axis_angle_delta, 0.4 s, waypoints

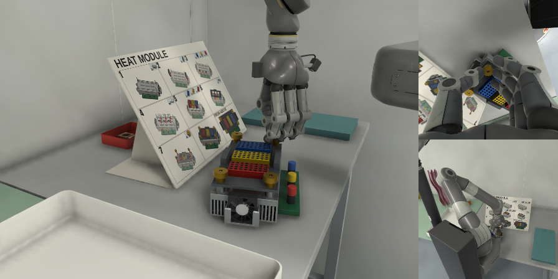R 377 85 105, 0 0 -100, -94 35 0, 17, tips 0 -21 176, 30 18 178, 0 19 178, -30 17 178. Base. Camera -67 699 361, 69 -64 -35, -68 -73 0

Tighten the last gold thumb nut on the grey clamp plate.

position: 0.2 0.0 0.8; rotation: -0.01 0.01 1.00 15.7; gripper: 0.3; thumb: 0.0 0.3 -0.1; index: 0.0 0.0 0.1; middle: 0.0 -1.1 -0.4; ring: 0.0 0.0 0.1
base: 0.0 0.0 0.0
